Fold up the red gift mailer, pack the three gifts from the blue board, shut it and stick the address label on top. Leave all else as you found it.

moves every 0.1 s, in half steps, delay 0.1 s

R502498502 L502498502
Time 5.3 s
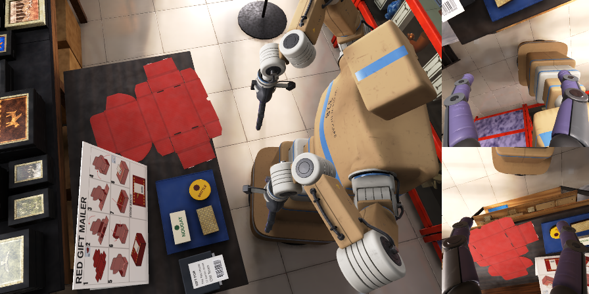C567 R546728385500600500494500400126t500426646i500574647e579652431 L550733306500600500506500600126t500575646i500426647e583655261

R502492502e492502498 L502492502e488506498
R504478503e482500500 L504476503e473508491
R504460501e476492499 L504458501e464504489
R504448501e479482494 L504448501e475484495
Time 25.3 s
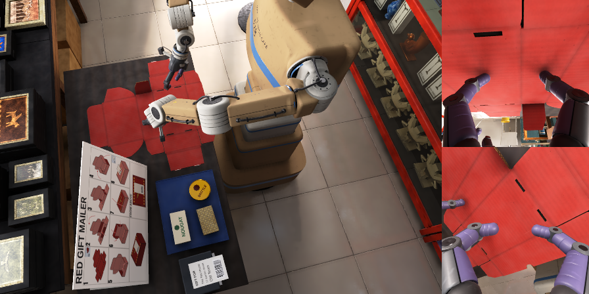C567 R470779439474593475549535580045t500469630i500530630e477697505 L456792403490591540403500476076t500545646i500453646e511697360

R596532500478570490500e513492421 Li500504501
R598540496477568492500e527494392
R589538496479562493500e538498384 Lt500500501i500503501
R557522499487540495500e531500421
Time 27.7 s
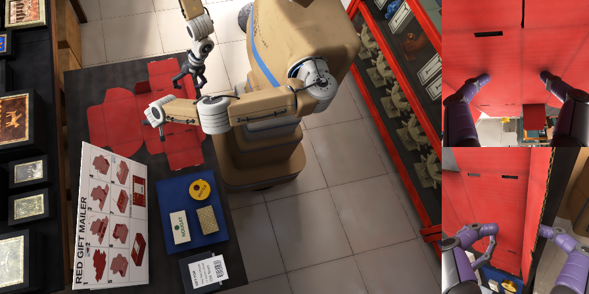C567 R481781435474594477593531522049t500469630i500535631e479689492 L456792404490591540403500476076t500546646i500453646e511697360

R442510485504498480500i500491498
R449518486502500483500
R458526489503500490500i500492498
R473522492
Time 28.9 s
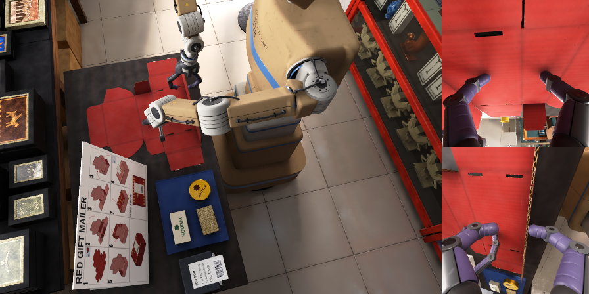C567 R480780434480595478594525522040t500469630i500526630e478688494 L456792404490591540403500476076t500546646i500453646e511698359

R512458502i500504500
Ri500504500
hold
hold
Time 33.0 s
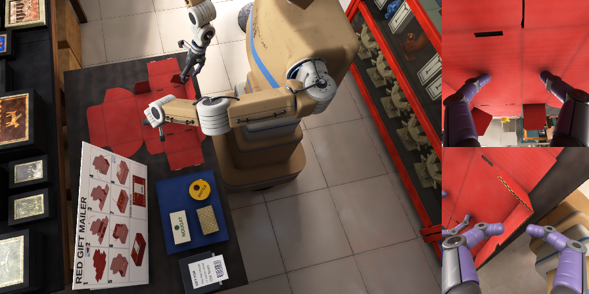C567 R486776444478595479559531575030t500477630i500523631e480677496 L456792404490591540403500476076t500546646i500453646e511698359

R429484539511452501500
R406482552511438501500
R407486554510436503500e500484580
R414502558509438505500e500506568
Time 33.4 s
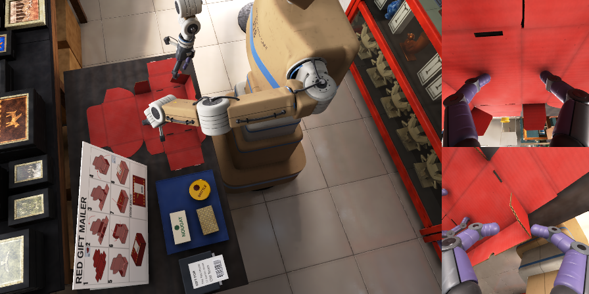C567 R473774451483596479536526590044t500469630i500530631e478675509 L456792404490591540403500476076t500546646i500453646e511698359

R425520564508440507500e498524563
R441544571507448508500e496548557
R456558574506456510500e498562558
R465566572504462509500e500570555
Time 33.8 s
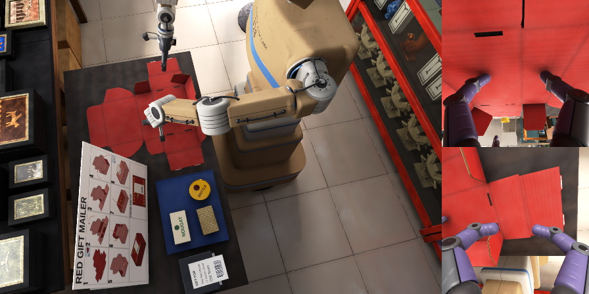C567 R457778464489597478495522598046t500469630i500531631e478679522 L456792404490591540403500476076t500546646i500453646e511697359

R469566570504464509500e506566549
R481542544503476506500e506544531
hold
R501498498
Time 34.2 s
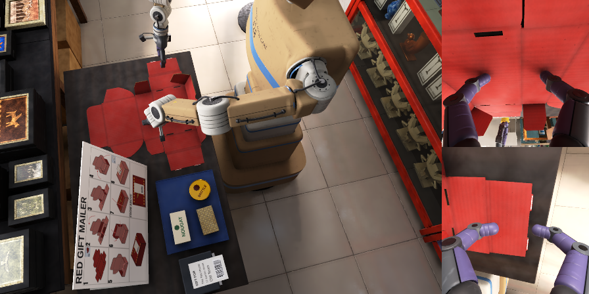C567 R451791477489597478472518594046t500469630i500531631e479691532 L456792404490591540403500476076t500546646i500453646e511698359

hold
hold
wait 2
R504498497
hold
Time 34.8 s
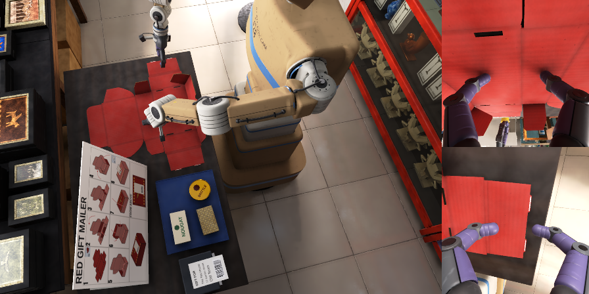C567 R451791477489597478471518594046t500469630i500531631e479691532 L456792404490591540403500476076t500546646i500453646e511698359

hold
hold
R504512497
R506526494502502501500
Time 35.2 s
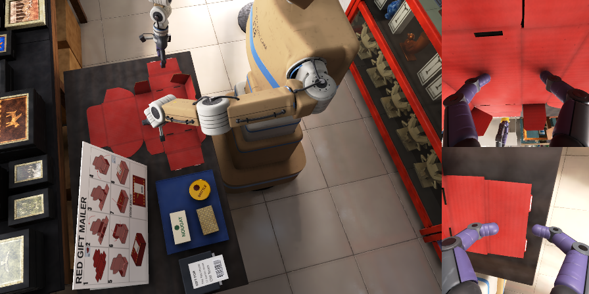C567 R451791477488597478471518594046t500469630i500531631e479691532 L456792404490591540403500476076t500546646i500453646e511698359

R506522489
R506506485
R507496483
R506494485
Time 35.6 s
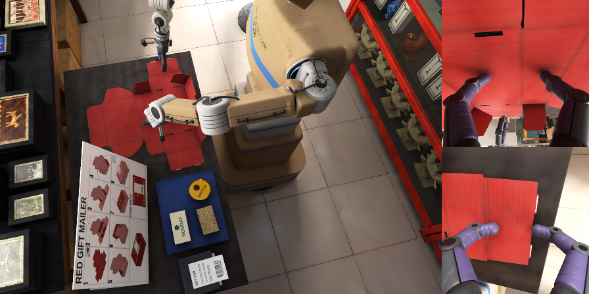C567 R452795474488597479472517594046t500469630i500531631e478694530 L456792404490591540403500476076t500546646i500453646e511698359

R506486489
R504476493
R504468493504500502500i500495499
R504464488508500502500i500493498
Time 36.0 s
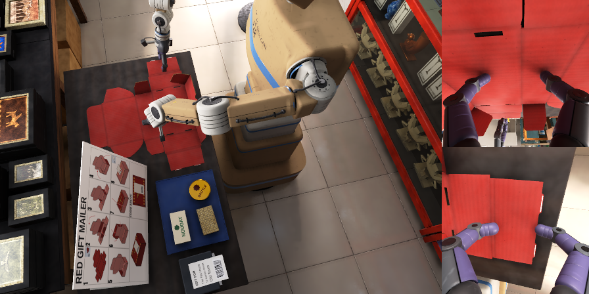C567 R453792473488597479472517595050t500469630i500535632e478693529 L456792404490591540403500476076t500546646i500453646e511698359

R505462482512502502500
R506464476516502504500i500492498
R507468470521502507500i500491498
R510472465526502507500i500489497
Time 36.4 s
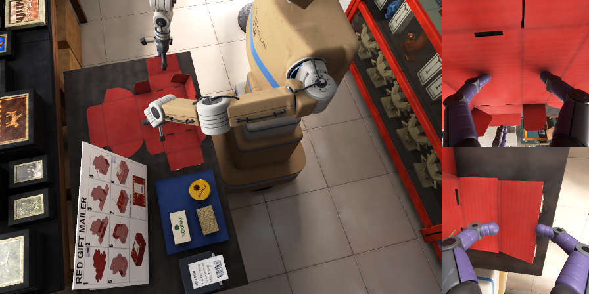C567 R453786471485598489473506596051t500469630i500536632e477688523 L456792404490591540403500476076t500546646i500453646e511698359

R510476460527502508500i500488497
R508482468523502508500i500488497
R498494512502500501500i500497500
R489500551480498496500i500504501
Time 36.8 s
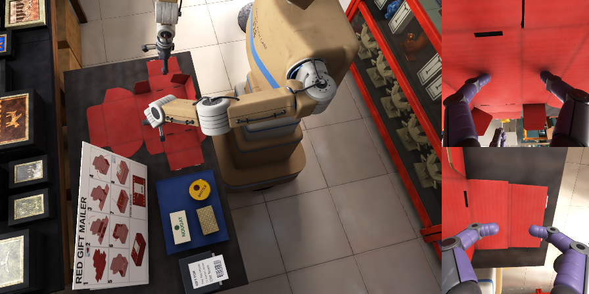C567 R455782465480598506474489596040t500469630i500526629e477684505 L456792404490591540403500476076t500546646i500453646e511698359

R488476555467498494500
R495446531468498496500i500504501
R503428495471498498500
R511428467475498496500
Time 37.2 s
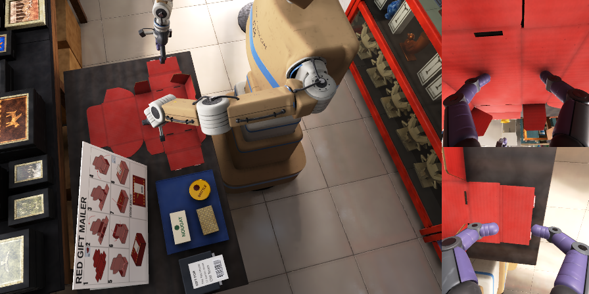C567 R453776473484598485473510596045t500469630i500530630e478682526 L456792404490591540403500476076t500546646i500453646e511698359

R516430450478498495500e508474514
R517440443482498495500e504474497
R512464461488498496500
R507486483
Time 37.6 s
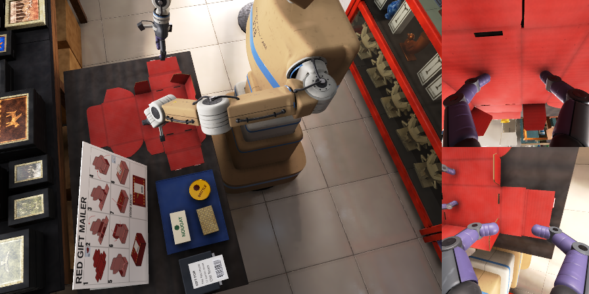C567 R455763463487595471472524593045t500469630i500530630e480676531 L456792404490591540403500476076t500546646i500453646e511698359

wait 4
R502498501
hold
hold
R500498500
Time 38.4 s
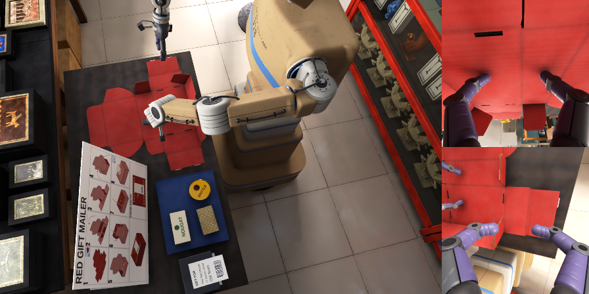C567 R456762462487595470472526592045t500469630i500530630e481676531 L456792404490591540403500476076t500546646i500453646e511697359

hold
hold
R491530520504500500500
R481562540507500499500
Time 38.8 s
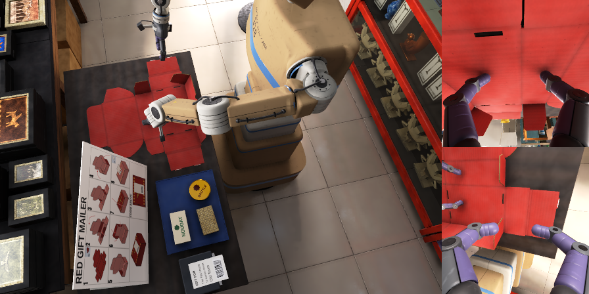C567 R455763462487595470471526592045t500469630i500530630e481676531 L456792404490591540403500476076t500546646i500453646e511697359

R475580550509500500500
R477580551509502500500
R481578544509502500500
R483574536507500499500
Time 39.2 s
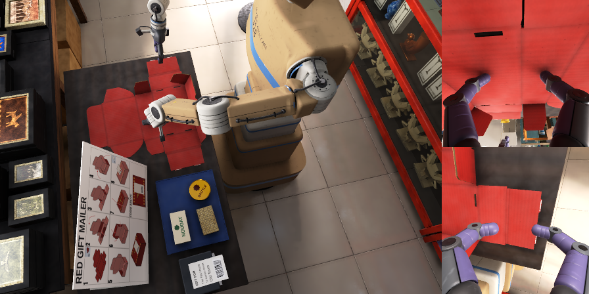C567 R450779473488596476472520594045t500469630i500530630e480684532 L456792404490591540403500476076t500546646i500453646e511697359

R491568520504500500500
R498556504
R504534493
R505510487
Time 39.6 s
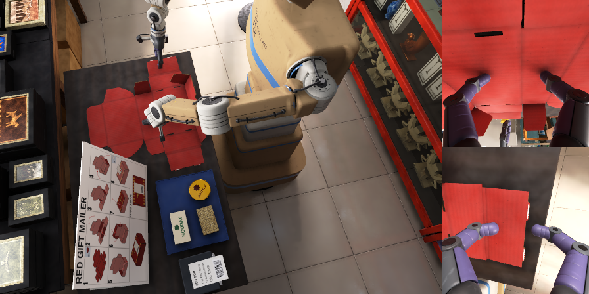C567 R448793476489597479472517595045t500469630i500530630e479693531 L456792404490591540403500476076t500546646i500453646e511697359

R506496485
R506494485
R506484485502500501500
R506472485505500503500
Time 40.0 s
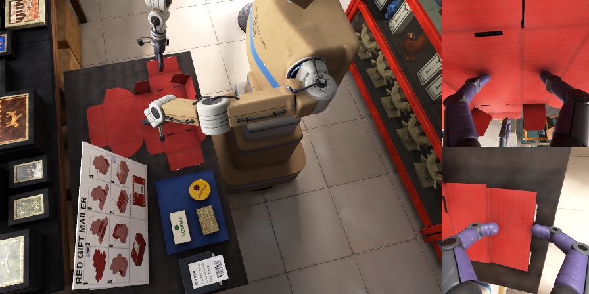C567 R449793473488597479472517595046t500469630i500531631e478694529 L456792404490591540403500476076t500546646i500453646e511697359

R506462481512500504500
R506462476519502506500
R508462468526502507500
R510466465527502508500i500495499
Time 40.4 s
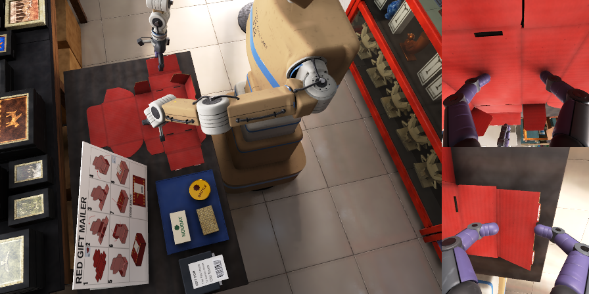C567 R450787470485598489473507596049t500469630i500535631e477689523 L456792404490591540403500476076t500546646i500453646e511697359

R510472460530504507500e501474389
R511480458532504508500i500492498
R512486457535504510500i500491498
R512494457537502511500i500490498
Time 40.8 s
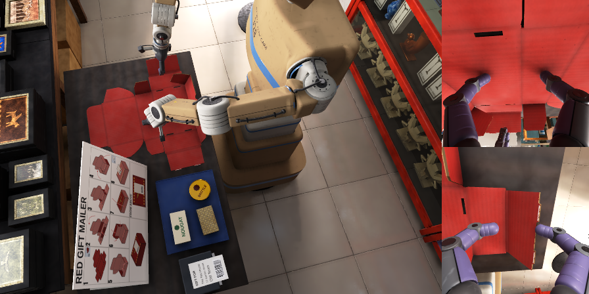C567 R452782464480597511475485596050t500469630i500535631e477684502 L456792404490591540403500476076t500546646i500453646e511698359

R513502455537502511500
R511504463533502511500i500492499
R505502491507500504500i500492499
R496498525481498494500
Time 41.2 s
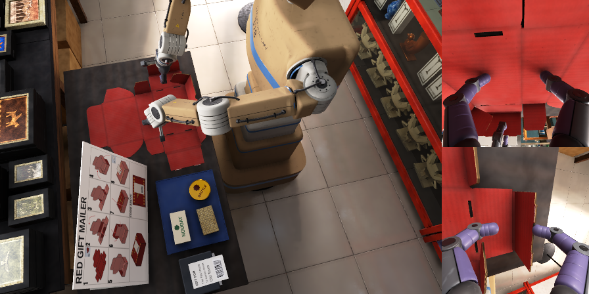C567 R453782457473590534479461589045t500469630i500531630e486688476 L456792404490591540403500476076t500546646i500453646e511698359

R490498547465498490500
R490502547460496490500i500497500
R492510544460496490500i500498501
R492514539463496489500i500499501
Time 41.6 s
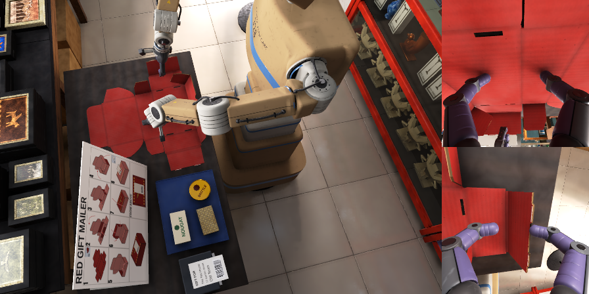C567 R451782465479597511475484595042t500469630i500527629e478684496 L456792404490591540403500476076t500546646i500453646e511698359

R494518533465498488500i500500501
R494518531469498490500
R493504537472498494500i500501501
R492484539475498496500
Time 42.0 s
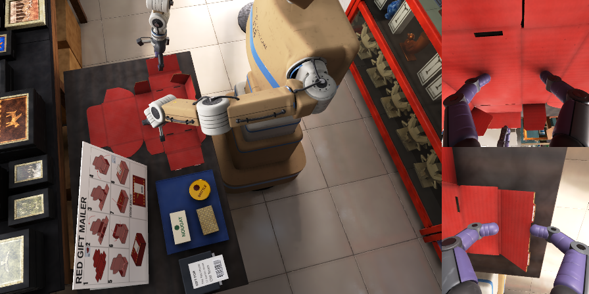C567 R450786471486598488473508596042t500469630i500528630e477687520 L456792404490591540403500476076t500546646i500453646e511698359

R499458511482498495500i500503500
R507440474488498496500
R514428453492500498500
R515426451494500499500
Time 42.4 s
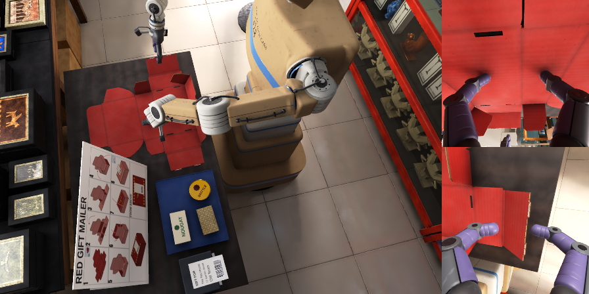C567 R450777471489596476472521594045t500469630i500530631e479685532 L456792404490591540403500476076t500546646i500453646e511698359

R514428453495500497500
R515434456493500496500
R509458471
R504482488
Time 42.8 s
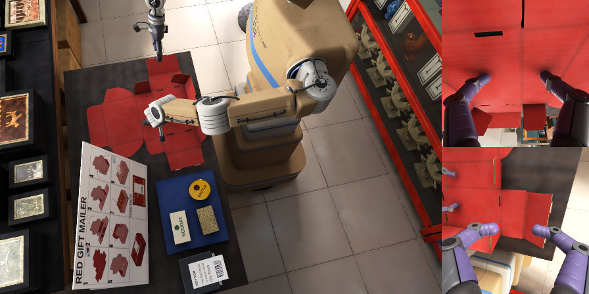C567 R453763462490595471472525593045t500469630i500531630e480678529 L456792404490591540403500476076t500546646i500453646e511698359

hold
hold
R517496459498486512500t500497503i500507508 L507476492498490499500
R530494419495472522500t500492511i500515516 L505442482496476495500e505468471
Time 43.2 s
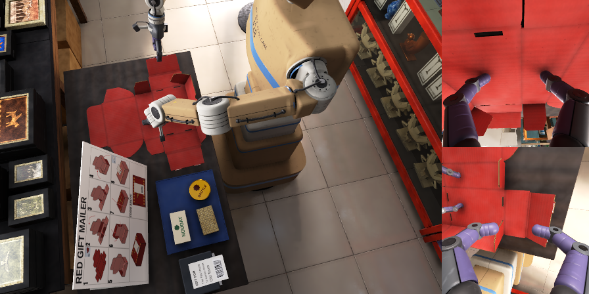C567 R453762461490595471472525593046t500469630i500531631e480677529 L457792404490591540403500475076t500547646i500454646e511698359

R539490398495464529500t500486515 L505434469495454493500i500500501e511464458
R541494399497464530500 L511456458493434487500e513474464
R539512403501462532500 L512476457493424487500
R534536412503460531500t500497502e497518410 L509484457495422488500
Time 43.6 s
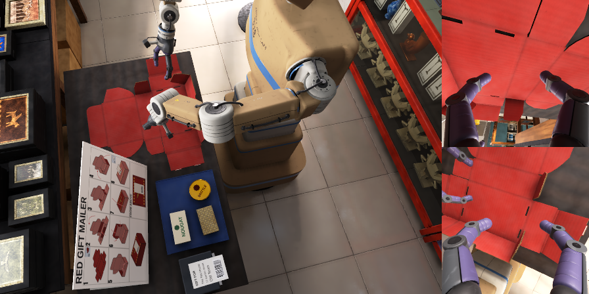C567 R460762440479591465445519581074t500455645i500546646e478676517 L457782397483594531419504442076t500546646i500454647e513691351

R527558426509460530500t500500499 L510488456496420491500
R520572447510466524500t500499499 L510488456498420495500
R512576470508478515500 L512488457499420497500
R506572489502492508500 L509488462503426499500
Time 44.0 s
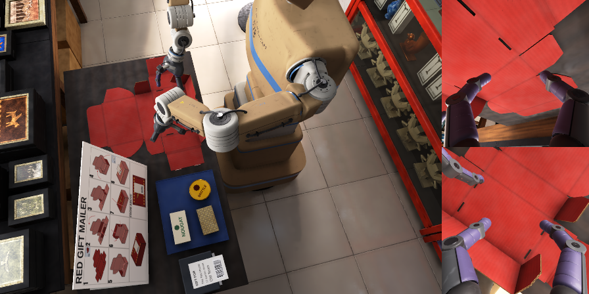C567 R464774426472589464424502565075t500454646i500546646e478682499 L459779387474595517463506407076t500546646i500454647e515690345

R502568501 L506492476502452501500
R501562503 L505496491500480500500
R501548503
R504534502
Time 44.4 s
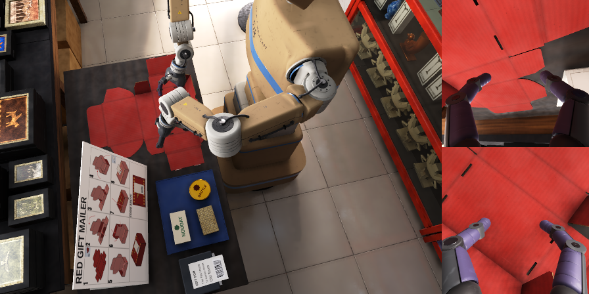C567 R464788425471588464423500564076t500453645i500546646e478692495 L460778382470595510492507401076t500546646i500454647e517691341

R502524501
R502520501500498500500
R502512501
Rt500500501i500500501
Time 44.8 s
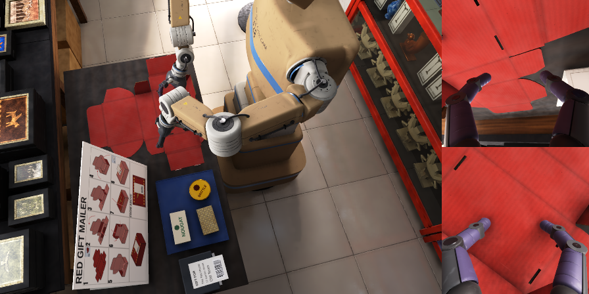C567 R464792425470588463422500563076t500454645i500546646e478696494 L460778382470595509492507401076t500546646i500454647e517691342

hold
hold
Ri500499502 L497504496503496499500t500496497i500505496
L496512491503490499500t500491492i500511488
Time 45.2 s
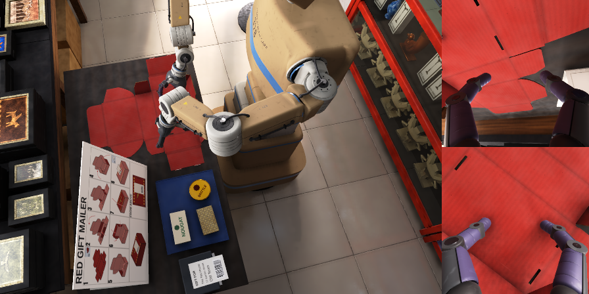C567 R464792425470588463422500563076t500454646i500547646e478696495 L460778382470595510492507401076t500546646i500454647e517691342

L496516486503486499500t500488486i500512485
L496516486503486499500t500488489i500507495
L496516486505488498500t500490497i500510499
L496516486505488498500t500502501i500502496
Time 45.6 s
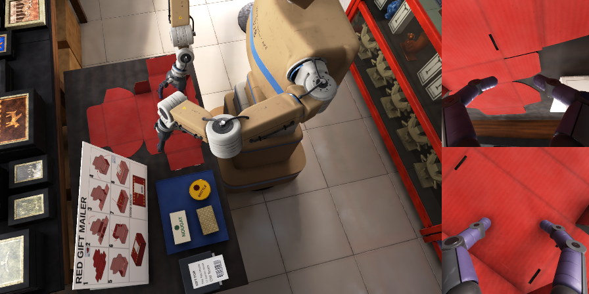C567 R464792425470588463422500563076t500454646i500546646e478696494 L458782380471595509501510401049t500532633i500467636e517693341

L496516486503488499500t500505501
L496516486503486499500t500504497i500498495
L495516488503486499500t500498495i500497500
L493514487504488500500i500499500
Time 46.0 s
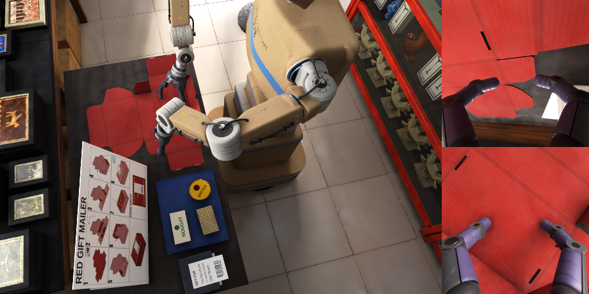C567 R464792425470588463422500563076t500454646i500546646e478696494 L457786377471595510510513401048t500534633i500469631e517697341

L495516488504488500500
L496516486503486499500
L496516486504486497500
L495516488504488497500
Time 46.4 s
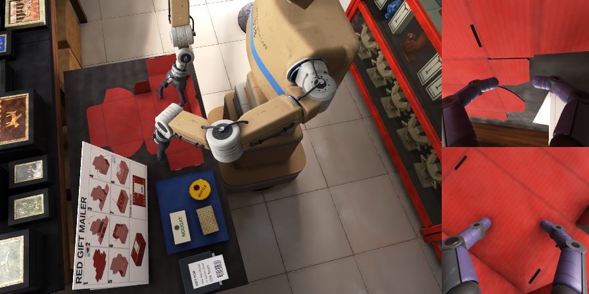C567 R464792425470588463422500563076t500454646i500546646e478696494 L456790374471595509520515403046t500532630i500469631e518700341

L497520494e498510508
Ri500499502 L499526502502498501500e497512510
Rt500499500 L499518511
L498506517
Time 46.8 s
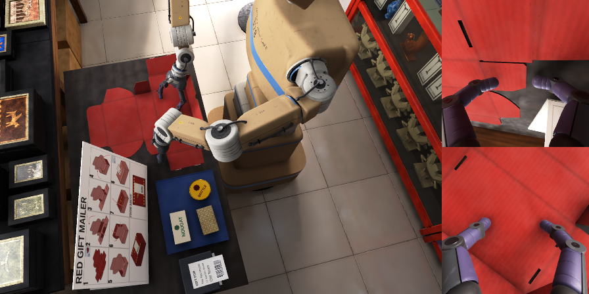C567 R464792425470588464422499563076t500453646i500546647e478696494 L455795373471595510524517404046t500531630i500469631e517702342

L498500520
L498496520
Ri500500501 L500486513
L500476509
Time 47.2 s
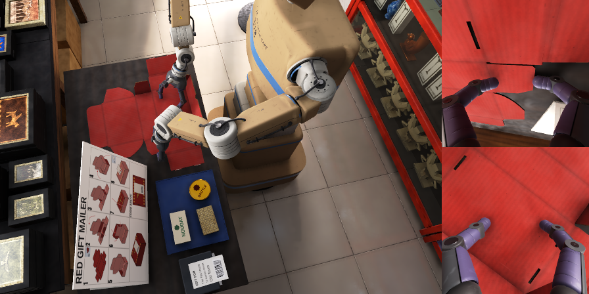C567 R464792425469588464423499563076t500453646i500546647e479696494 L454795376471595510524517404048t500533630i500469631e516703344

L498466508t500498500
L499462511t500497500
L496460516
L495460522t500495499
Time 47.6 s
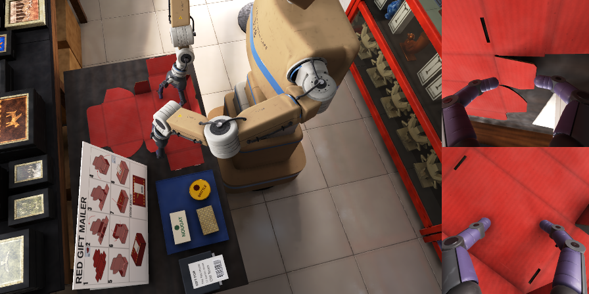C567 R464792425469588464423499563076t500453646i500546647e479696494 L454789377471595510524517404049t500535632i500469631e516700344

L494462528
Rt500499501i500500501 L494466528t500494498
L501490503
L508514473500500500500t500495498
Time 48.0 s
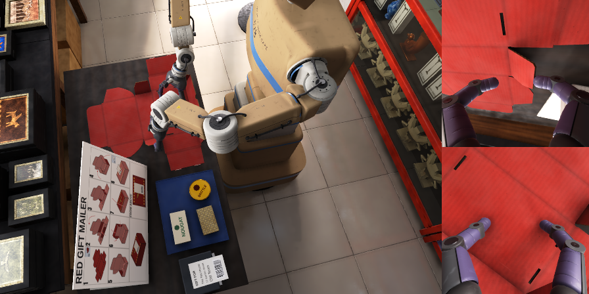C567 R464792425469588464423499563076t500454646i500546647e479696494 L453782381471595510524517404047t500532630i500469631e515696346

L514534458t500497499
L514540462t500501500
L509542480t500503501
L501538498
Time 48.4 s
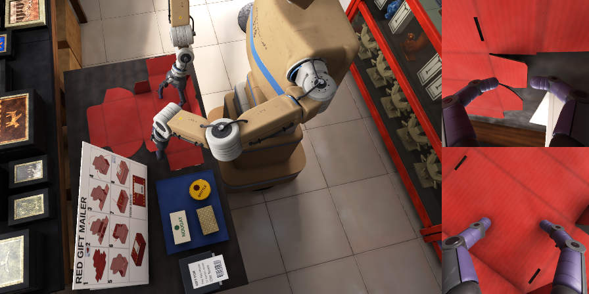C567 R464792425470588463422500563076t500453646i500546647e478696495 L455790373471595510524517404044t500529629i500469631e517699342

L497524519
Rt500499500i500501501 L494508533
L491492538
L491486538
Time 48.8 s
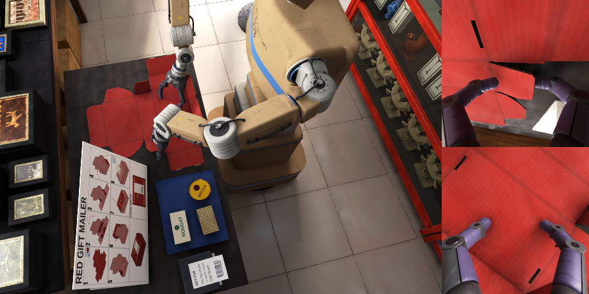C567 R464792425470588463422500563076t500453646i500546647e478696495 L454794377471595510524517404046t500531630i500469631e516703345

L493476535
Rt500499500 L495468531
L493464535e489476524
L491464538
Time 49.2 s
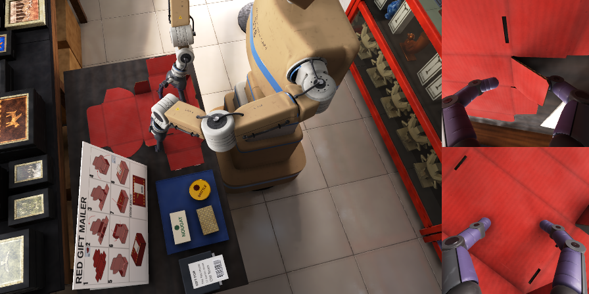C567 R464792425470588464422499563076t500454646i500546647e478696494 L452789384471595510524517404047t500532630i500469631e514702349

Rt500499500 L490472544t500499500
L489482546
L489494546t500498499
L490502544
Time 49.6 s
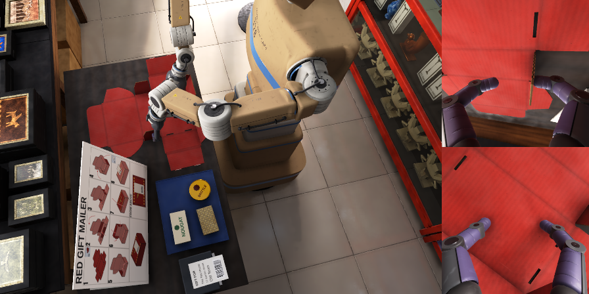C567 R464792425470588464423499563076t500453646i500546647e478696494 L450785393471595510524517404047t500533631i500469631e511698356

L492512541
L493520535
L494526528
L498522520
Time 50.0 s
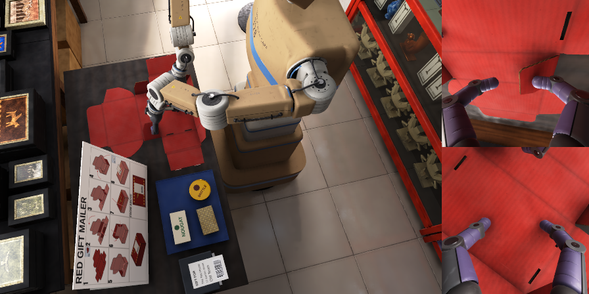C567 R464792425470588464423499563076t500453646i500546647e479696494 L447788401471595510524517404046t500531630i500469631e510701366

L516492488t500499500
L535458456
R504512502 L554442443499504502500
L566444449497512501500e523458408
